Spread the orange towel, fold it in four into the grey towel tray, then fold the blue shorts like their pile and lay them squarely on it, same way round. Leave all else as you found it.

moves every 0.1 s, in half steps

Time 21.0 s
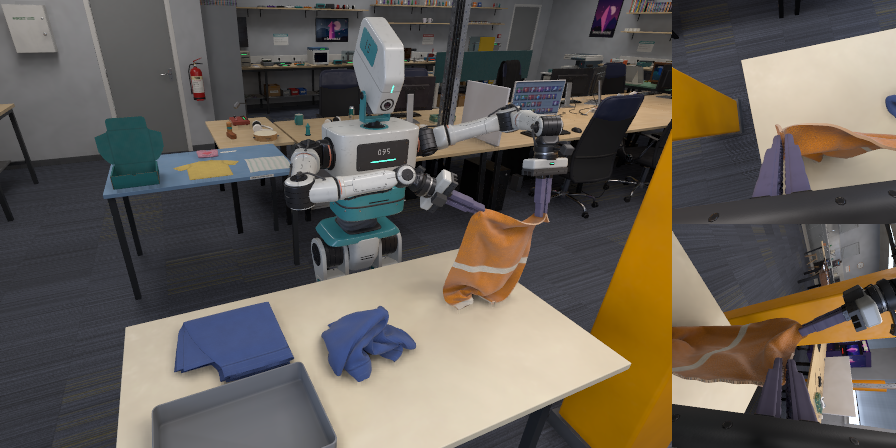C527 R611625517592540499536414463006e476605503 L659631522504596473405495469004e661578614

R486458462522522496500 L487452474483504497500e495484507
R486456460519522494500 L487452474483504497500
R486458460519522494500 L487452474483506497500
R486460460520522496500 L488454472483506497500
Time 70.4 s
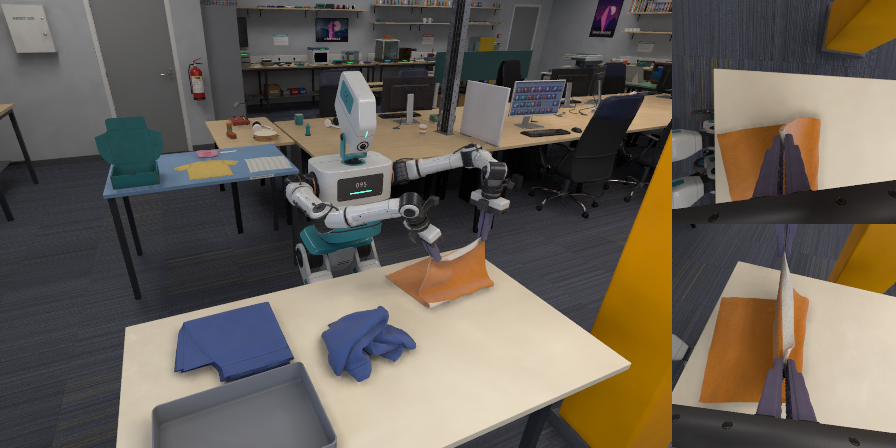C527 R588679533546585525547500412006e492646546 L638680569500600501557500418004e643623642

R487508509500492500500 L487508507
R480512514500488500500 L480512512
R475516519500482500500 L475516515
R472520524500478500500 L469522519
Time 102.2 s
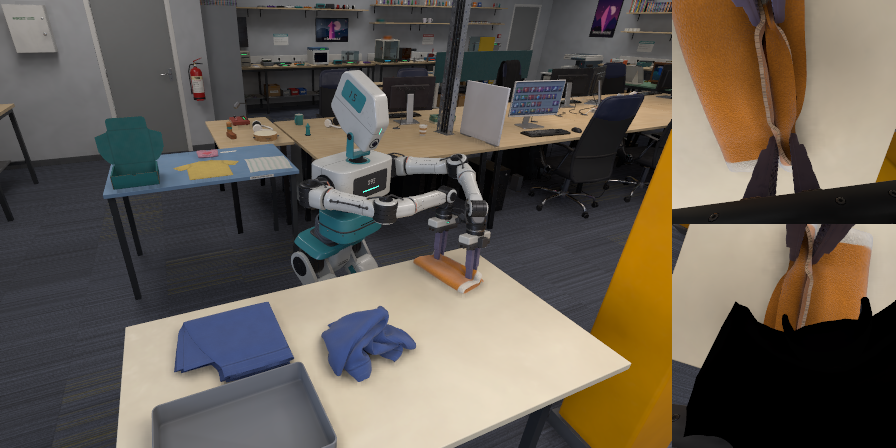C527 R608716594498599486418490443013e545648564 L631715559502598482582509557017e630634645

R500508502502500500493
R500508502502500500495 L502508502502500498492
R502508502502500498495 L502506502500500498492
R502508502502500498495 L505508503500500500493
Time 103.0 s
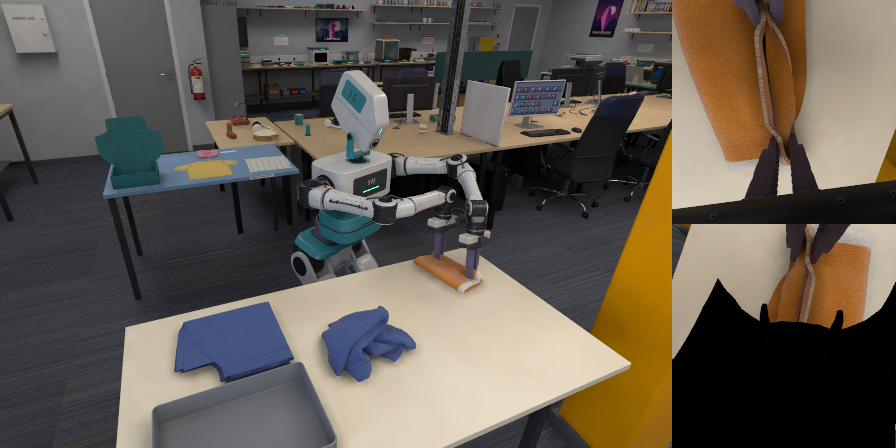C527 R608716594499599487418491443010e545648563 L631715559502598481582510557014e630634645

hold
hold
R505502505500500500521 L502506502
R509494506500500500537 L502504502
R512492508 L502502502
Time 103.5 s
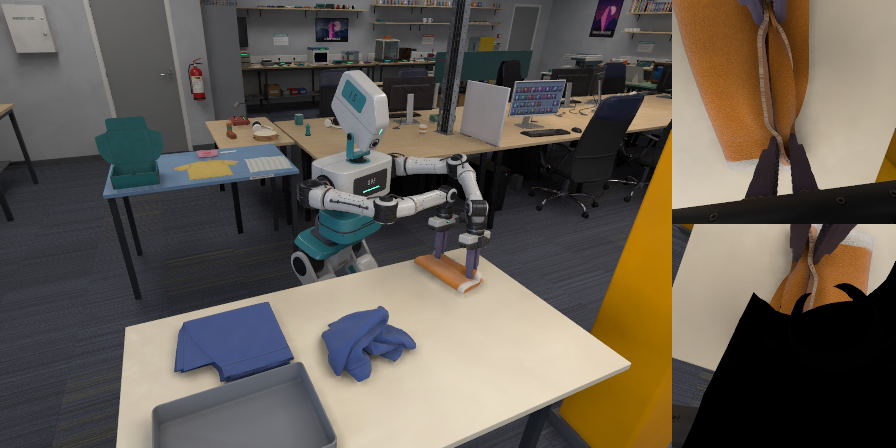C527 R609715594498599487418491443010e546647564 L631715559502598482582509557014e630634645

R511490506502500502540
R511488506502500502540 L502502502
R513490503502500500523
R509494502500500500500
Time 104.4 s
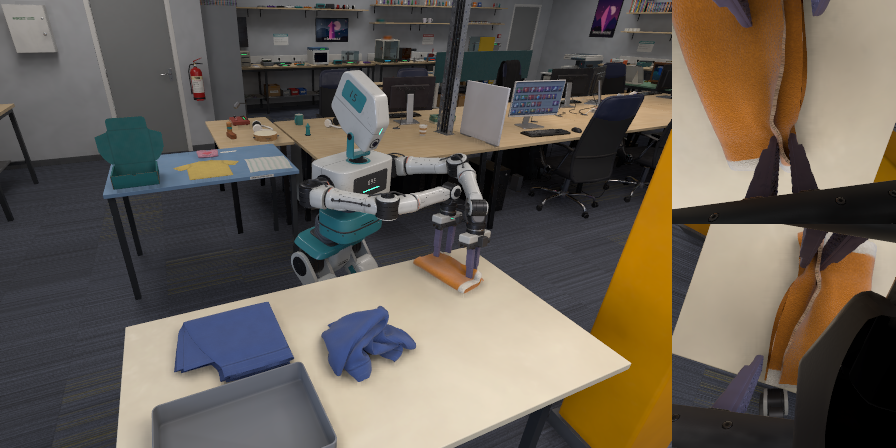C527 R612712595498599488419491443062e547646568 L631715559502598482582509557014e630634645

R497502495500502500500 L497504495502502500500 B500500506
R497500496 L497504495 B500500509
R500500498 B500500508
R499500496 L500504498
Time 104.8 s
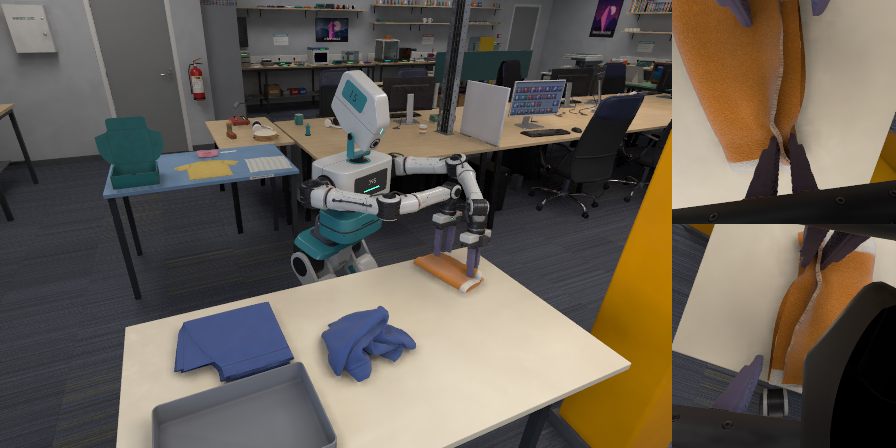C527 R612712597498599488419491442062e549646568 L632715561502598482581509558014e630634646

R496500493500502500500 L497504495500502500500
R496500493 L494504491
R497500495500502500500 L494504493
hold
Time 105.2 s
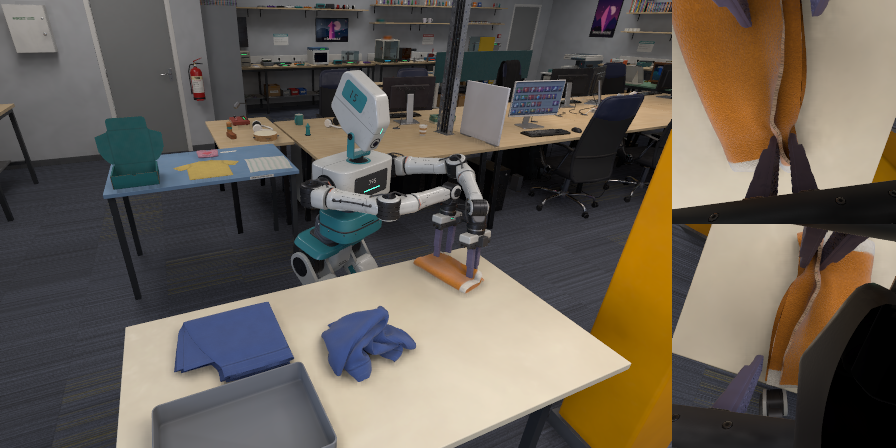C527 R612712596498599488419491443062e548646566 L631715559502598482581509557014e629634645

hold
hold
R498500500 L500500500
R496500503 L496500503 B502500500
R493500507 L491502508 B505500500
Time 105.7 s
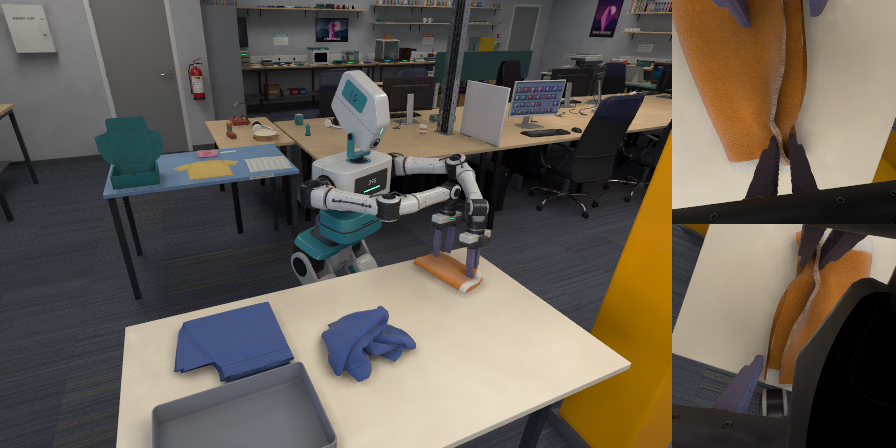C527 R611712595498599487418491443062e548646566 L631714559502598482581509557014e629634645

R490502512 L490504512 B508500500
R486502513 L487504515 B510500500
R483500516 L485504517 B512500500
R481500518 L481502518 B513500500
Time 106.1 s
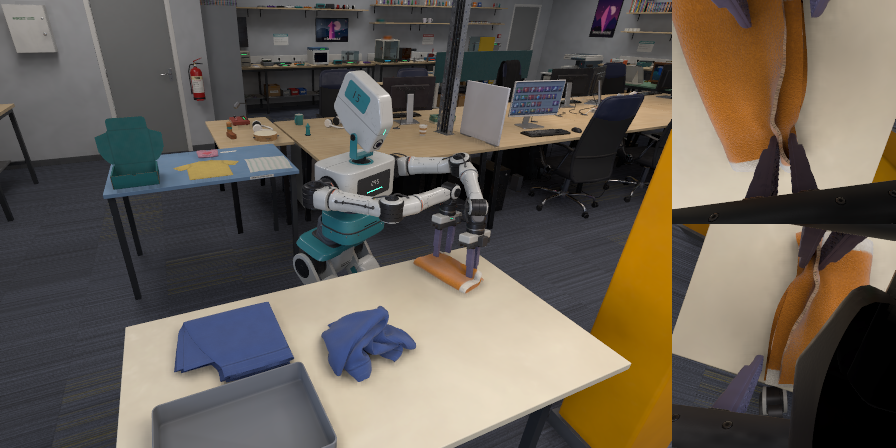C527 R611712596498599487418491443062e551646562 L631714560502598482581509557014e633633645

R482500520 L480502520 B514500500
R480500520 L480502522 B514500500
R480500520 L480504520 B514500500
R479500519 L480504520 B514500500
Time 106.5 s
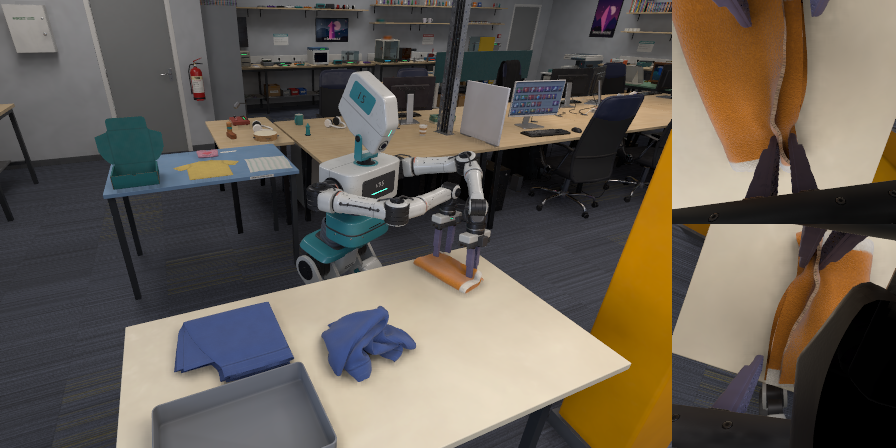C527 R611712596498599487418491443062e555646556 L631714560502598482581509557014e639631644

R481502518 L482502520 B513500500
R485502515 L485502517 B512500500
R487500515 L487502515 B510500500
R490500510 L490504510 B507500500
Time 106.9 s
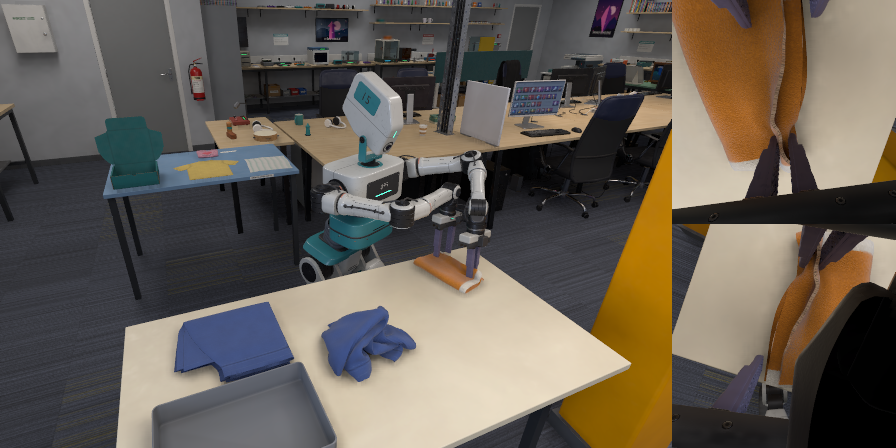C527 R612712595498599487418491443062e558646552 L631714559502598482581509557014e644629643

R493500507 L493502507 B504500500
hold
hold
L500500500500500502500
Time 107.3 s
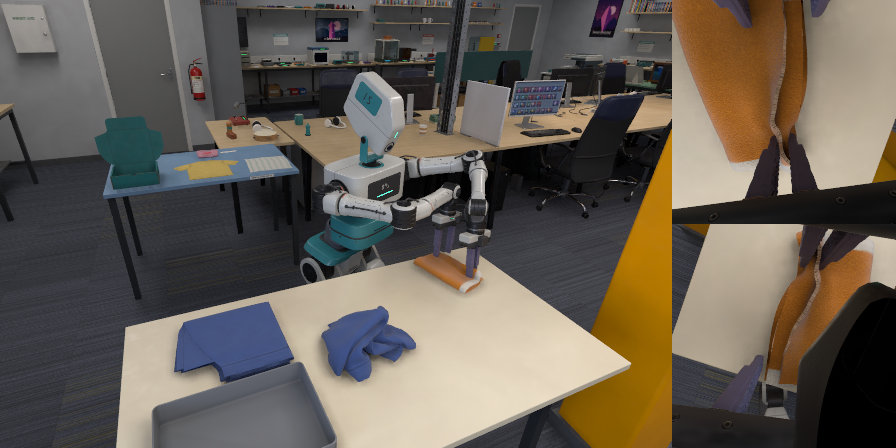C527 R611712596498599488418491443062e559646552 L631714560502598482581509557014e645629643

R500502500500500502500 L500500500499500506500
R502506500499500504500 L502500500500502510500
R502506500499500506497 L502500500500502512500
R502506500499500506500 L502500500498502513500
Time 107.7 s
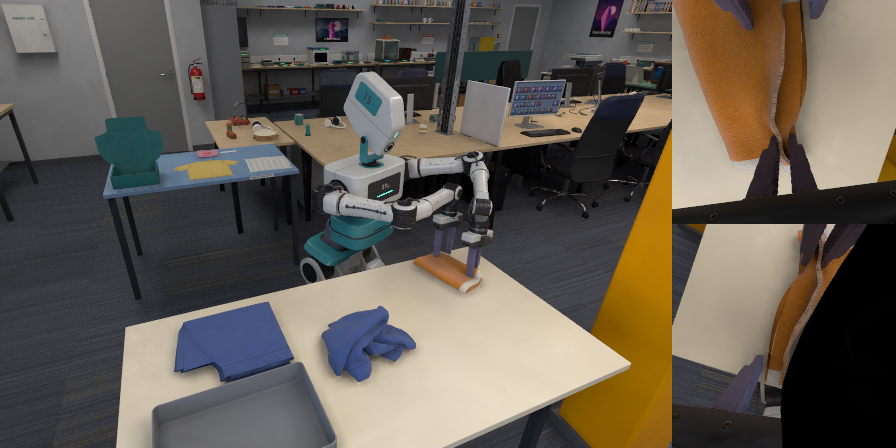C527 R612713596496599487419489443062e560647553 L631714560496598482581513557013e646631644

R502506500501500506500 L502500500498502513500
R502504500501500504500 L500500500500502510500
R502502500498500502500 L500500500500500508500
R500502500
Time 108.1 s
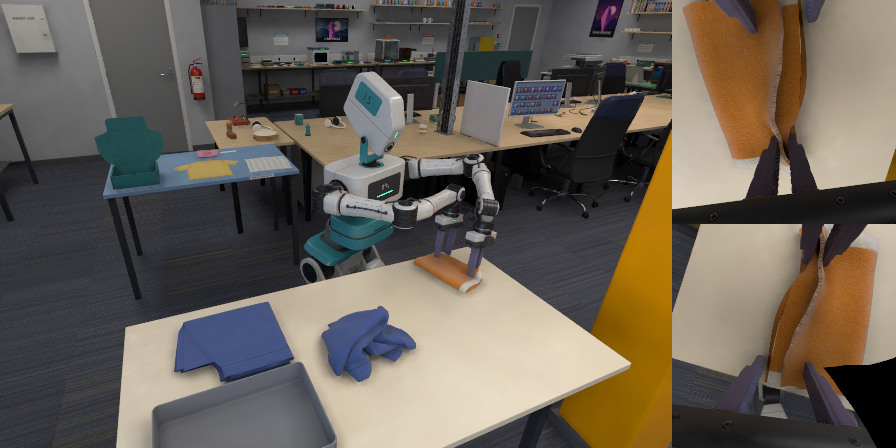C527 R612714596491599487419486443059e561647555 L631714560488598482580520556013e647633645

hold
hold
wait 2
R500502500
R500504500
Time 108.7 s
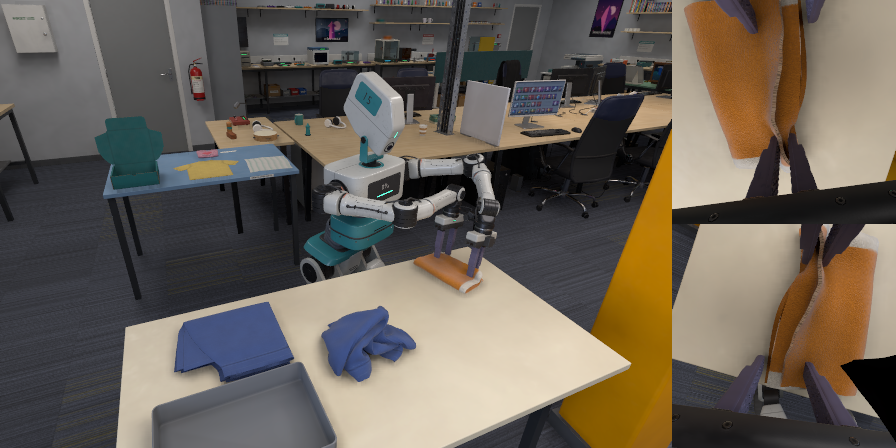C527 R612714596491599487419485443059e561647555 L631714560487598482580521556013e647634645

R500506500
R502508500
R502508500500502502500
R500508500
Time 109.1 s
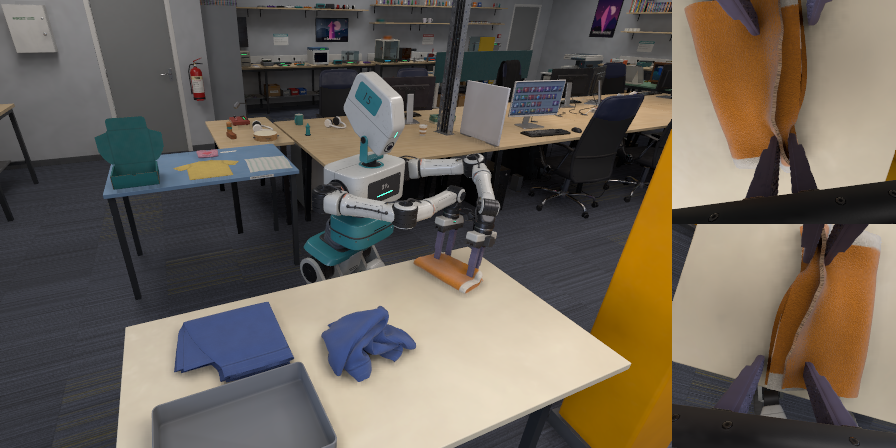C527 R612716596491599487419485444059e561648556 L631714560487598482580521556013e647634645

R500508500502500500500
R500508500
R500510500
R502512500
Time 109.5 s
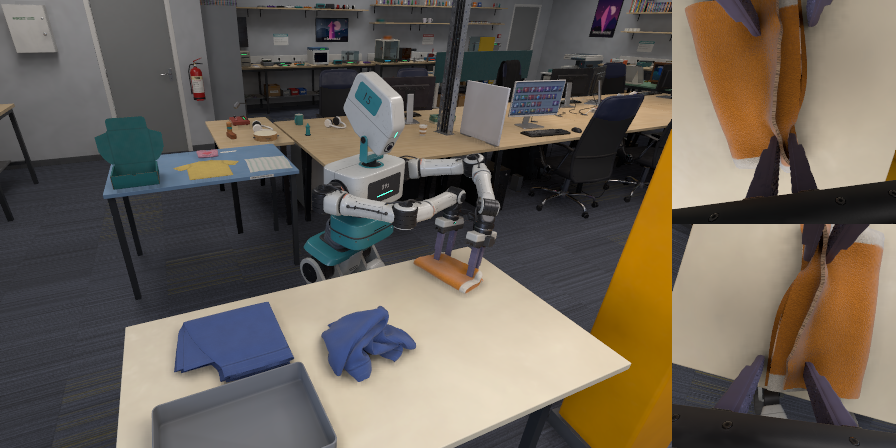C527 R612717595490599488419485443059e561649555 L631714560487598482580521556013e647634645

hold
R500500500
hold
hold
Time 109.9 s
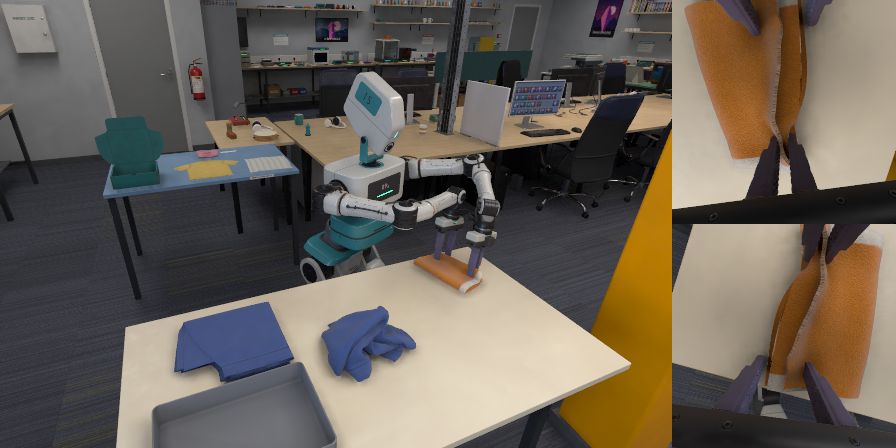C527 R612716595490599487419485443059e561648556 L631714560487598482580521556013e647634645

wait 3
R502504500
R502506498500500498493
R497506496498500500500
R495504495498500502486
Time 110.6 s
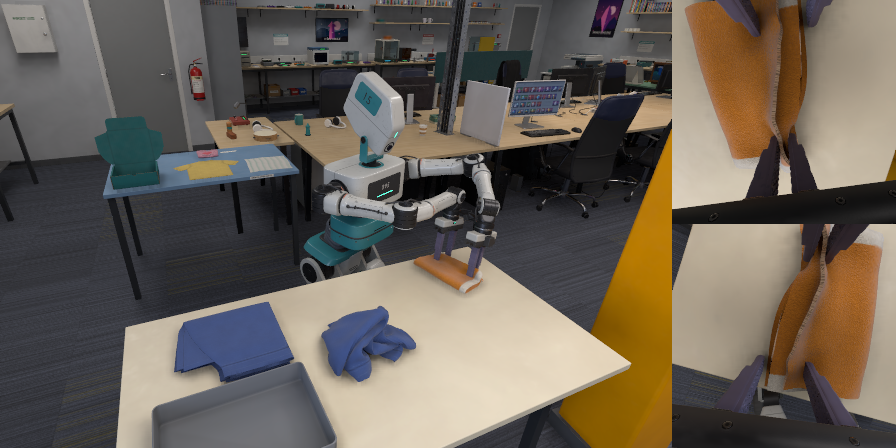C527 R612717595490599487419484444054e561648556 L631714560487598482580521556013e647634645

R495504495498500502500
R495506495498500502490
R493506495497500505490
R493506495497500505492
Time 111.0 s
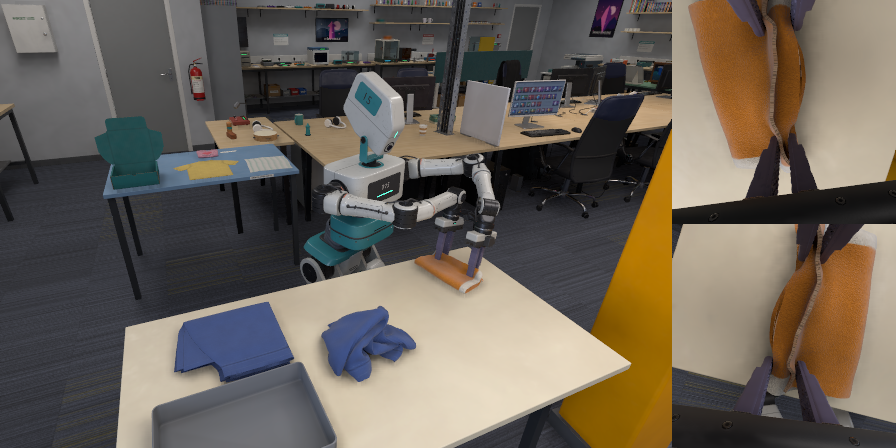C527 R611717594487598485419481444035e561648557 L631714560487598482580521556013e647634645

R493506493497500505500
R493506495497500505494
R493506495
R493506495500500500490
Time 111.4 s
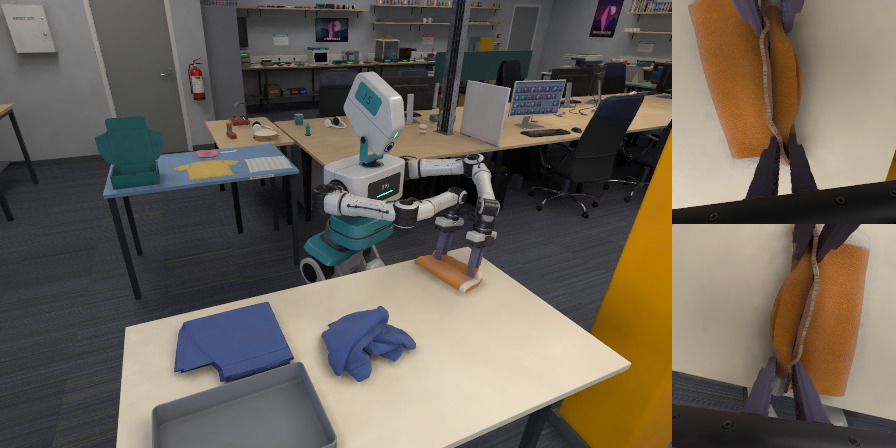C527 R609716593484597482420477444024e562648558 L631714560487598482580521556013e647634645

R493504493
R495506495500500500492
R495506497500500500492
R495506497500500500493
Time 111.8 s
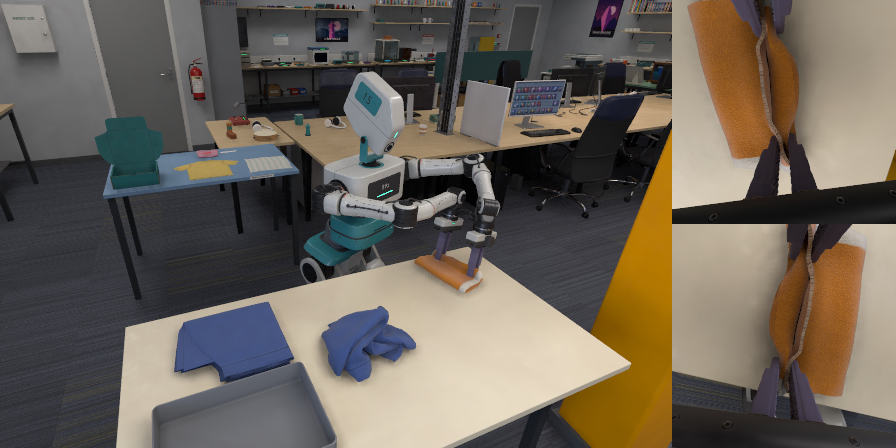C527 R608716593484597482420477444014e561648556 L631714560487598482580521556013e647634645

R495506497500500500493
R498506498500500500493
hold
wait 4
R497496496 L498492498
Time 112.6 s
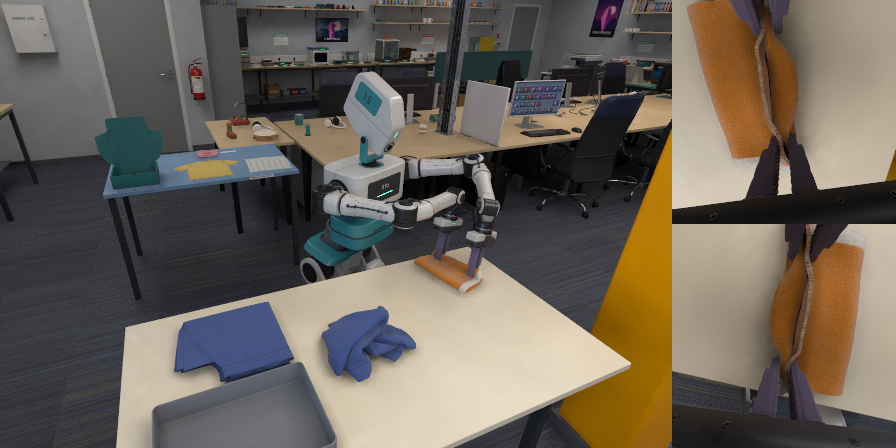C527 R608716592485597482420477445013e561648556 L631714560487598482580521556013e647634645

R495486495 L495484497502500502500
R493470493500498498500e494470489 L493474493505502503500
R491456494499498496500e491454487 L490464490505502505500
R488446492499498496500e487448484 L488452490505502505500
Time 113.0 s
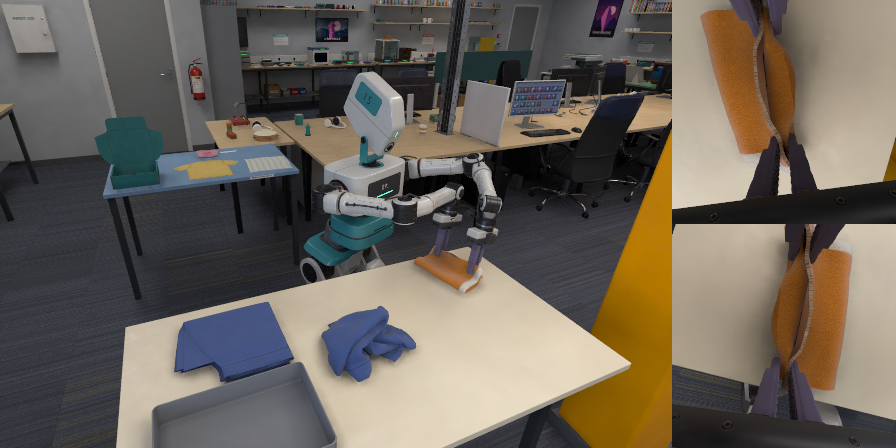C527 R607710591487597482420478444013e560642553 L629708558485598485580521556013e645632643

R485440489499498496500e483438485 L486448491507502505500
R481436488499496496500e478440482 L483442489507498503500
R481434488499492494500e474442481 L483436489506496501500
R481434486499492494500e470440482 L485434489506494499500
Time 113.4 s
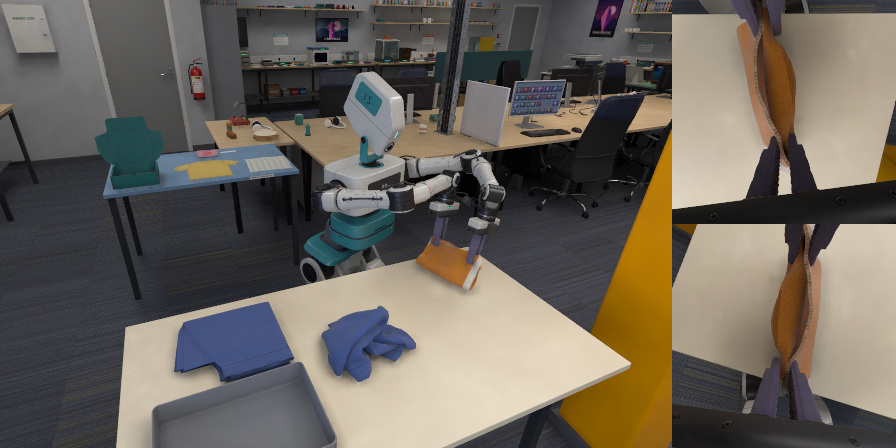C527 R603696588491598480421481441013e555629549 L626695556484598490579519558013e642626638

R479434486501492494500e467446480 L485434489506494499500
R479440486501492494500 L486440493508494498500
R478448484499490494500 L491448496506492499500
R482458483499484494500e468466482 L495458497504486499500
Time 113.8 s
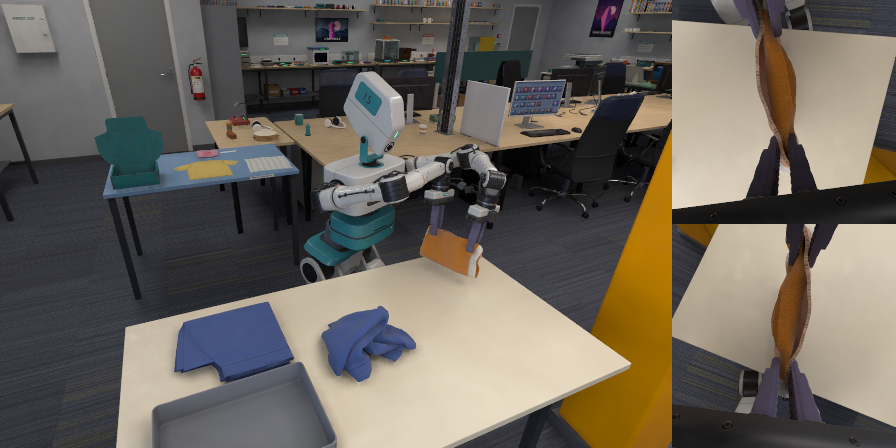C527 R599684586497598480424485437013e547619545 L624683555485599494577515562013e636620634

R484466483499478496500e464462485 L500466498502480502500
R484472481498474498500e468472482 L504470499500476502500
R485474477498472498500 L508472500500472502500
R486474472498472498500 L511476504500472502500
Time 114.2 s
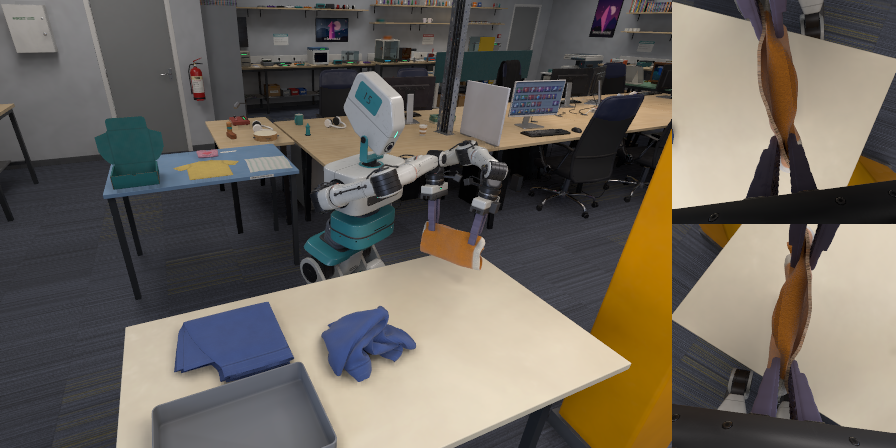C527 R595676581504598478435486426013e540613540 L624676554486599493566515574012e635616634

R488476470498472498500 L511478504500472502500
R490478469498472498500 L511478504500472502500
R489480467498472498500 L511478504500472502500
R491482465496472499500 L513482505498474502500
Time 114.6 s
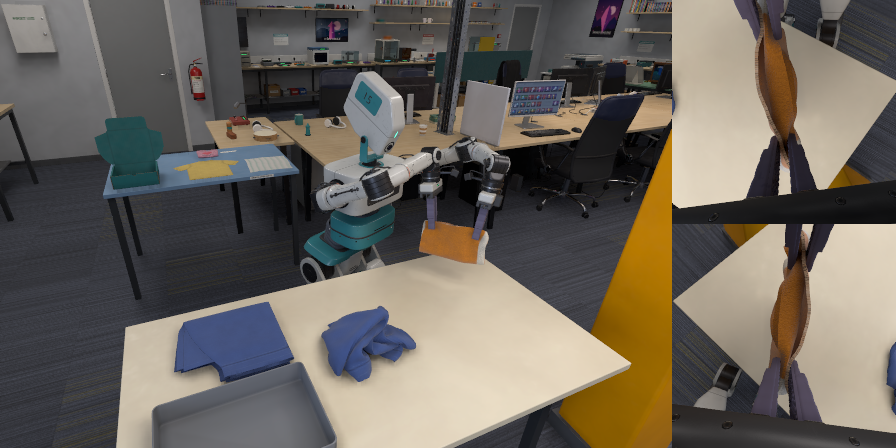C527 R592671574511597479453486413012e533613534 L627670555486599490547516587012e635613637

R495484466496470499500 L515482505498474502500
R495484466498470498500 L513484505500472502500
R495484466498472498500 L513484503500472502500
R499486465498472498500 L511486502500472502500
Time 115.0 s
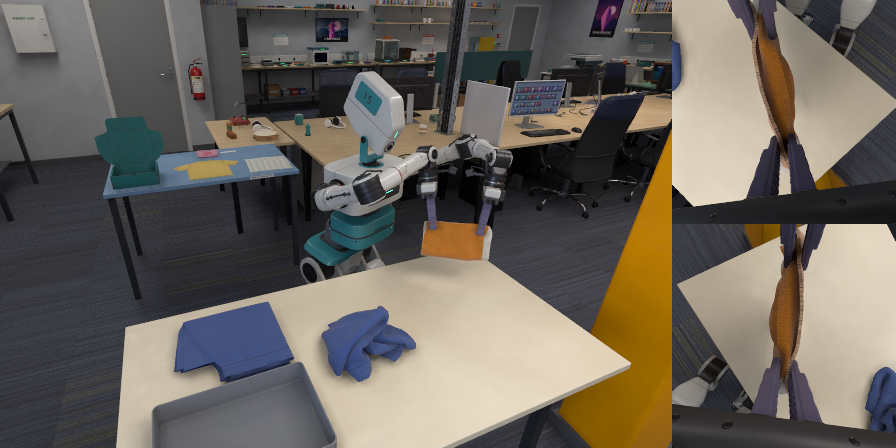C527 R591667566517596480473485405012e526614528 L629666556487598486528517595012e636611640

R502486469498472498500 L511486504500472502500
R502488469498472498500 L509486502498472502500
R504488471496472499500 L504488501498474502500
R507488472496472499500 L502488502498474502500
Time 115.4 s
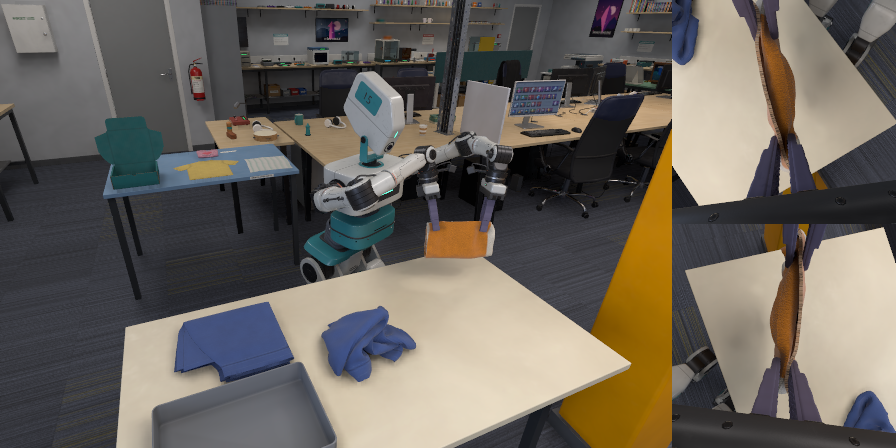C527 R591665560522596482490484402012e520617524 L631664557488598484510518598012e636609642

R509488474498472498500 L502488500498472500500
R509488474499472496500 L500490500498472500500
R509490474497470496500 L498490502498472500500
R511490473497470496500 L499488504496474501500
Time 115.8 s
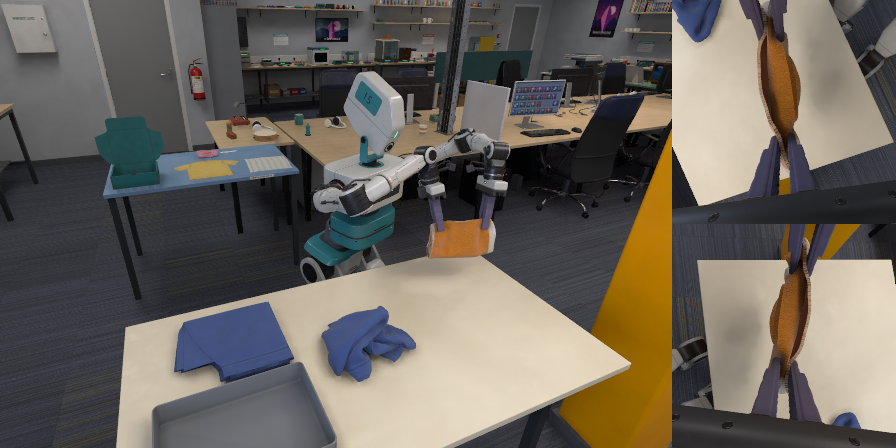C527 R593662553527595486514482403012e516620521 L631661557492598480487519597012e635607645

R511490475497472496500 L501490504496474501500
R511490473497472496500 L499490504498472500500
R511490473497472496500 L497490507498472500500e491480516
R511492473499472496500 L497490507496474501500e491480518
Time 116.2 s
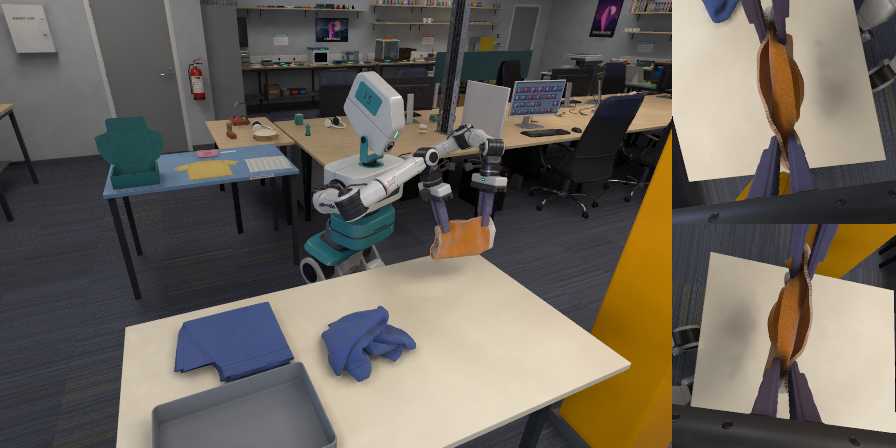C527 R595660548532594490531480407012e513623519 L631659558496597477470521593012e634603649

R513492473497472495500 L497492507496474501500
R512492471497472495500 L498492509498472500500
R512492471497470496500 L498492509498472500500
R513494473497470496500 L498494509496474501500
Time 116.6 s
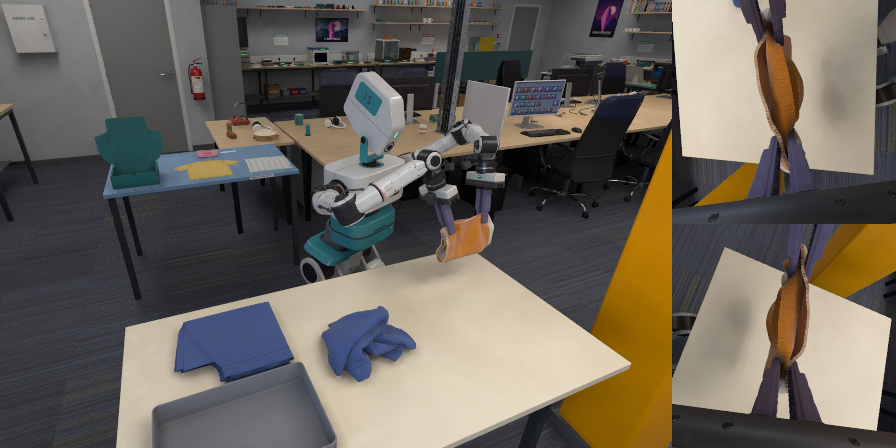C527 R598658541537593497551477417012e510626517 L630657560502596474449523583011e633600652

R513496473497472496500 L498496509496474501500
R511496475497476496500 L498496509498476500500
R510498478498478498500 L497496507498478500500
R509498482498482498500 L497498507498484500500
